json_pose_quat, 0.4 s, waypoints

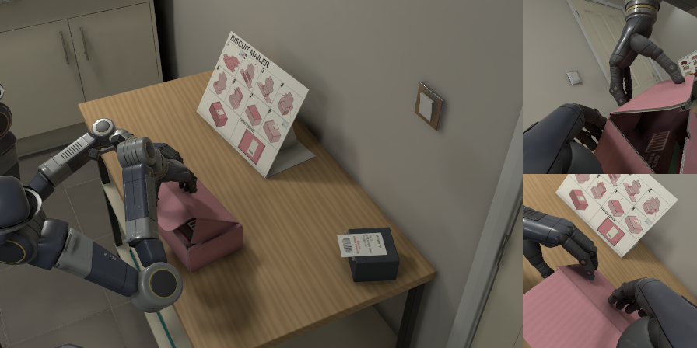R 448 -9 991, -9 5 -99, 92 39 -6, 85, tips 15 -3 124, 21 96 126, 4 97 125, -13 97 122, -28 95 107. L 478 99 942, 30 -67 -68, -50 50 -71, 56, tips 16 -14 124, 21 -87 125, 4 -83 125, -13 -79 121, -28 -80 109. Base. Camera 127 -1195 2092, 33 68 -65, 90 -44 0
{"right": {"position": [0.448, -0.009, 0.991], "rotation": [0.051, -0.552, -0.832, 0.001], "gripper": 0.085, "thumb": [0.015, -0.003, 0.124], "index": [0.021, 0.096, 0.126], "middle": [0.004, 0.097, 0.125], "ring": [-0.013, 0.097, 0.122], "little": [-0.028, 0.095, 0.107]}, "left": {"position": [0.478, 0.099, 0.942], "rotation": [0.035, -0.303, 0.865, -0.398], "gripper": 0.056, "thumb": [0.016, -0.014, 0.124], "index": [0.021, -0.087, 0.125], "middle": [0.004, -0.083, 0.125], "ring": [-0.013, -0.079, 0.121], "little": [-0.028, -0.080, 0.109]}, "base": [0.000, 0.000, 0.000]}

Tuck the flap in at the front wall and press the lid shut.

{"right": {"position": [0.456, -0.009, 0.971], "rotation": [-0.008, -0.547, -0.832, -0.091], "index": [0.021, 0.096, 0.125], "ring": [-0.012, 0.097, 0.122], "little": [-0.028, 0.098, 0.106]}, "left": {"position": [0.479, 0.098, 0.939], "rotation": [0.035, -0.303, 0.865, -0.397], "gripper": 0.059, "thumb": [0.016, -0.010, 0.125], "index": [0.021, -0.083, 0.125], "middle": [0.004, -0.082, 0.125]}}
